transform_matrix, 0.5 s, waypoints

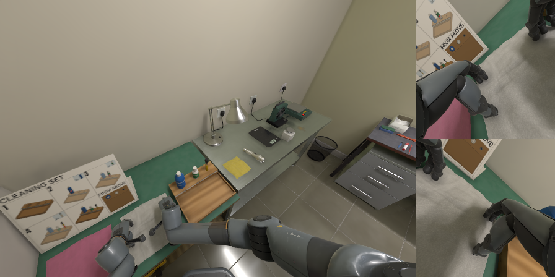R 418 194 16, 2 0 -100, 86 50 1, 76, tips 16 -1 123, 28 91 125, 6 92 124, -16 86 121. L 327 354 16, 0 4 -100, -87 -49 -2, 72, tips 16 -1 123, 27 -89 125, 6 -89 124, -16 -85 121. Camera 131 -6 803, 73 -4 -68, -6 -100 0
right matrix: -0.504 0.863 0.018 0.418 0.863 0.504 -0.003 0.194 -0.012 0.015 -1.000 0.016; gripper: 0.076; thumb: 0.016 -0.001 0.123; index: 0.028 0.091 0.125; middle: 0.006 0.092 0.124; ring: -0.016 0.086 0.121
left matrix: 0.494 -0.870 -0.004 0.327 -0.869 -0.493 0.037 0.354 -0.034 -0.015 -0.999 0.016; gripper: 0.072; thumb: 0.016 -0.001 0.123; index: 0.027 -0.089 0.125; middle: 0.006 -0.089 0.124; ring: -0.016 -0.085 0.121

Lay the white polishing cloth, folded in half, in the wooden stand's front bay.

right matrix: -0.503 0.864 0.019 0.420 0.864 0.503 -0.003 0.194 -0.013 0.015 -1.000 0.012; gripper: 0.054; thumb: 0.018 0.012 0.124; index: 0.027 0.086 0.125; middle: 0.006 0.087 0.124; ring: -0.016 0.084 0.121
left matrix: 0.494 -0.869 -0.005 0.327 -0.869 -0.494 0.036 0.354 -0.034 -0.013 -0.999 0.013; gripper: 0.048; thumb: 0.017 -0.014 0.124; index: 0.027 -0.082 0.125; middle: 0.006 -0.084 0.124; ring: -0.016 -0.082 0.121
